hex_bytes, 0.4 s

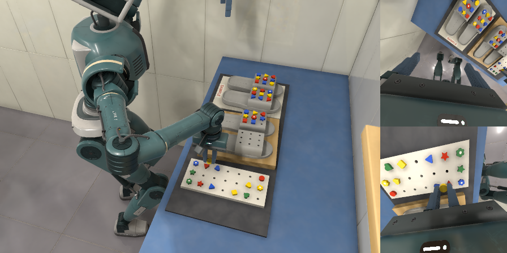R 55 881 734, 0 100 0, -97 0 25, 18. L 133 588 1280, 0 100 0, 9 0 -100, 110. Base. Camera 971, -1 70 71, 100 1 0

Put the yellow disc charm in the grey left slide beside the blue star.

4CF5D069F800800800E1A800800800800800800000800800800
